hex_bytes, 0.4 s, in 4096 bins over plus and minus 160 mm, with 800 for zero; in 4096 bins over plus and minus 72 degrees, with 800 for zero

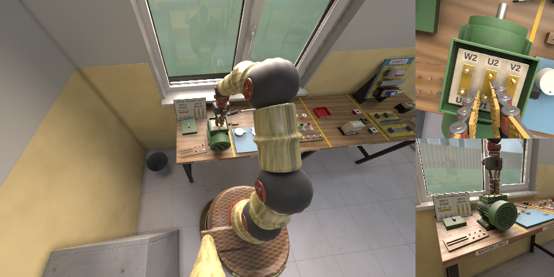R 77 743 567, 0 100 0, 93 0 38, 14. Camera 950, 0 86 52, 100 0 0

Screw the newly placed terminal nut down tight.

7F68017D47FD7FE554E46
